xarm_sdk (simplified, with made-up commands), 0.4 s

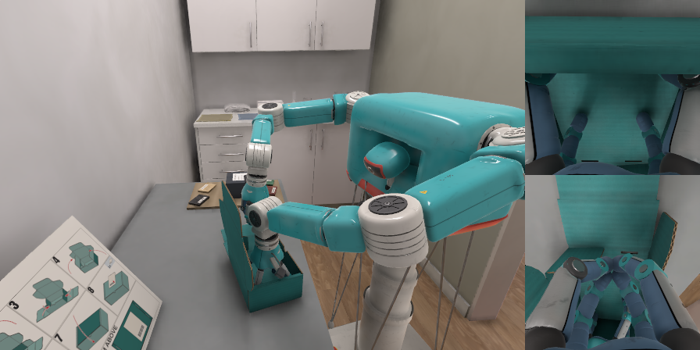R 483 -108 898, 11 1 -99, -75 66 -8, 2, tips 0 -7 123, 7 0 124, 0 8 122, -10 0 122. L 490 70 815, 0 0 -100, 65 76 0, 86, tips 0 50 123, 50 0 123, 0 -49 123, -47 0 123. Base. Camera 647 620 1374, -24 -89 -40, -96 27 -1
right.set_servo_cartesian([482.7, -107.7, 898.5, -175.4, 4.7, -131.2])
right.set_gripper_position(15)
right.move_thumb(0.0, -7.3, 122.6)
right.move_index(7.3, 0.0, 123.7)
right.move_middle(0.0, 8.4, 122.3)
right.move_ring(-10.0, 0.0, 121.8)
left.set_servo_cartesian([489.6, 70.3, 815.1, -179.8, 0.1, 139.5])
left.set_gripper_position(577)
left.move_thumb(0.0, 49.6, 123.0)
left.move_index(50.1, 0.0, 123.1)
left.move_middle(0.0, -49.4, 123.2)
left.move_ring(-47.5, 0.0, 123.2)
base.move(0.0, 0.0, 0.0)

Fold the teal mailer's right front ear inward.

right.set_servo_cartesian([402.9, -117.7, 884.4, -179.4, 0.7, -131.3])
right.set_gripper_position(0)
right.move_thumb(0.0, -5.6, 120.6)
right.move_index(2.3, 0.0, 120.5)
right.move_middle(0.0, 6.9, 120.5)
right.move_ring(-6.8, 0.0, 120.8)
left.set_servo_cartesian([488.0, 71.3, 801.8, -179.8, -0.3, 139.4])
left.set_gripper_position(573)
left.move_thumb(0.0, 49.5, 123.0)
left.move_index(45.9, 0.0, 124.2)
left.move_middle(0.0, -49.0, 123.4)
left.move_ring(-57.5, 0.0, 123.2)
